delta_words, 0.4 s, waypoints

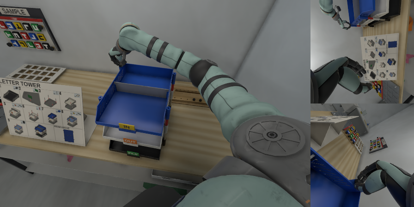R -163 368 597, 8 94 32, -90 -7 44, 11, tips 13 29 104, 18 52 105, 4 52 105. L -484 274 194, -67 71 21, -39 -10 -91, 28, tips 13 -19 105, 18 -59 106, 3 -59 105. Base. Head -34 46. Camera 670, 1 73 68, 100 -2 0

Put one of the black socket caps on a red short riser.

R left 1 down 2 open 1t500499500i500501500m500501500 L right 0 tipaway 0 open 1t500500500i500500499 B500500500 E500500
